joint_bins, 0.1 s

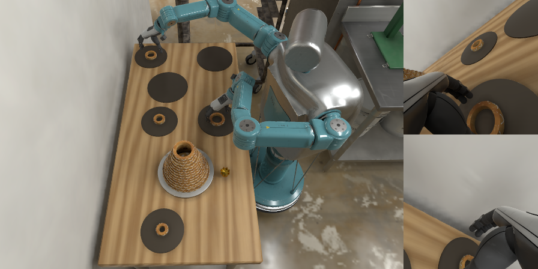R joints 115 68 -101 79 68 -68 48, 592 -534 1024, 2 -1 -100, 84 -55 2, 89, tips 15 -5 125, 21 99 126, 4 99 126. L joints 98 -12 -97 105 55 -105 122, 375 -113 922, 2 0 -100, -99 -13 -2, 81, tips 15 1 125, 21 -95 126, 4 -95 125. Torso joints 260. Base. Camera 679 612 1976, -16 -51 -84, -96 29 1

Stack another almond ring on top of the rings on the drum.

121 126 128 114 128 135 126 236 128 128 128 128 128 128 128 128 128 128 128 128 128 128 128 128 215 128 128 128 128 128 128 128 128 128 128 128 128 128
